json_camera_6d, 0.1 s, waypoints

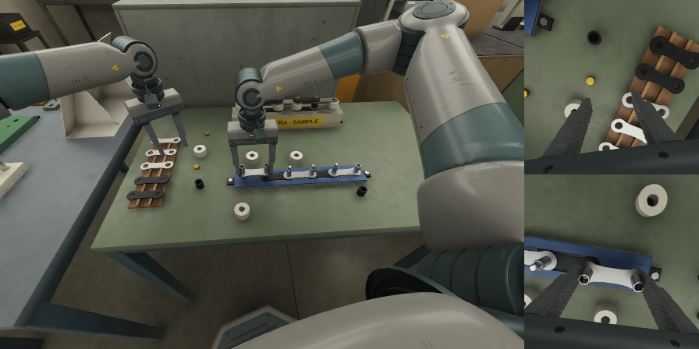R -24 -18 641, 0 66 75, -100 7 -6, 92. L -281 -88 638, 0 66 75, -81 44 -39, 63. Camera 533, 0 -66 -75
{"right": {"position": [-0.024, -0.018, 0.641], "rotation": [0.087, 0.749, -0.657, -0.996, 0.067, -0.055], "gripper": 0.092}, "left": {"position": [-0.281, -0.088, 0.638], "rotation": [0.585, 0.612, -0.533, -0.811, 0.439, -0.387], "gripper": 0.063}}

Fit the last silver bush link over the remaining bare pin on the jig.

{"right": {"position": [-0.024, -0.007, 0.653], "rotation": [0.078, 0.750, -0.657, -0.997, 0.060, -0.049], "gripper": 0.080}, "left": {"position": [-0.281, -0.088, 0.638], "rotation": [0.584, 0.612, -0.534, -0.812, 0.436, -0.388], "gripper": 0.063}}
